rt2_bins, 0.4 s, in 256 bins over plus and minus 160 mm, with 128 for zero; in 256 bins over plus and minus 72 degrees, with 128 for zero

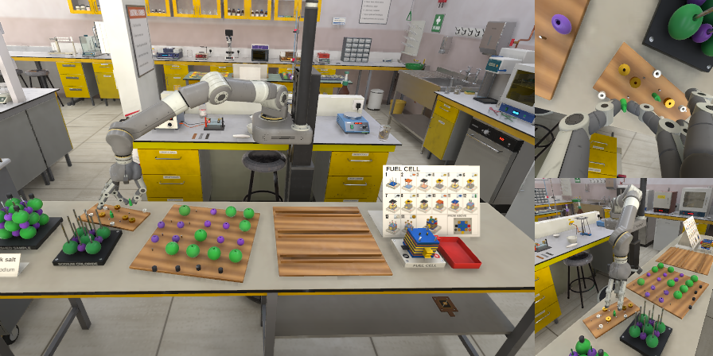R 671 434 84, 7 3 -100, 95 30 7, 7, tips 0 -16 176, 30 106 171, 0 14 178, -30 105 171. Base. Camera 180 1469 775, -6 -87 -49, -100 5 3

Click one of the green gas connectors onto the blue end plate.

0 112 131 177 126 133 111 255 128 128 128 128 124 130 128 128 128 128 123 131 128 128 128
